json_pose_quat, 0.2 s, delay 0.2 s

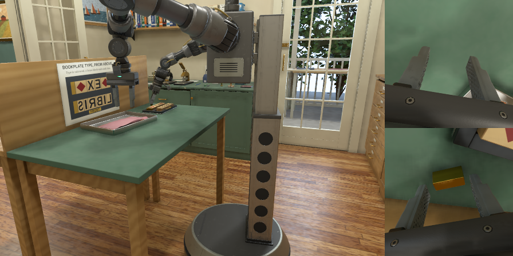R 625 -494 31, 35 15 -93, -38 93 1, 55. L 430 319 182, 0 0 -100, 100 1 0, 51. Base. Camera -40 1283 384, 20 -94 -28, -98 -20 -1
{"right": {"position": [0.625, -0.494, 0.031], "rotation": [0.187, -0.188, 0.963, 0.039], "gripper": 0.055}, "left": {"position": [0.430, 0.319, 0.182], "rotation": [0.000, 0.705, 0.710, 0.002], "gripper": 0.051}, "base": [0.000, 0.000, 0.000]}

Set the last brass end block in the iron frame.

{"right": {"position": [0.627, -0.493, 0.027], "rotation": [0.188, -0.191, 0.963, 0.039]}, "left": {"position": [0.430, 0.320, 0.182]}}
